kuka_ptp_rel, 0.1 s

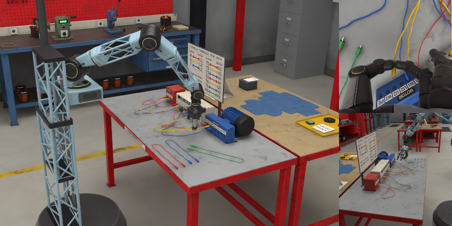R joints 46 62 26 92 -13 32 -82, 720 -263 95, 11 26 -96, 48 83 28, 0, tips 0 -14 158, 30 95 176, 0 7 160, -30 96 176. Torso joints 672. Camera -656 -2411 1222, 45 81 -38, 87 -49 0

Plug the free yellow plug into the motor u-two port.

PTP_REL {A1 -0.05, A2 3.11, A3 1.74, A4 -5.54, A5 -1.94, A6 5.44, A7 -6.39}
GRIP(0.5)
